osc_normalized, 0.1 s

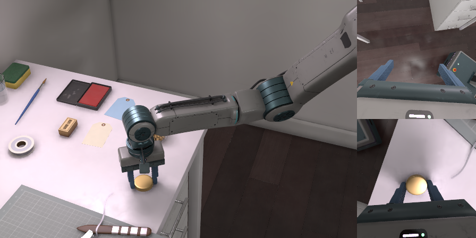R 587 -474 13, 0 0 -100, 98 -19 0, 50. L 706 287 165, 16 -40 -90, -86 -50 7, 110. Camera 887 389 1065, -31 -67 -67, -90 43 0

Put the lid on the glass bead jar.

[-0.001, 0.006, 0.006, 0.000, 0.000, 0.000, 0.28, 0.000, 0.000, 0.000, 0.000, 0.000, 0.000, -1.00]
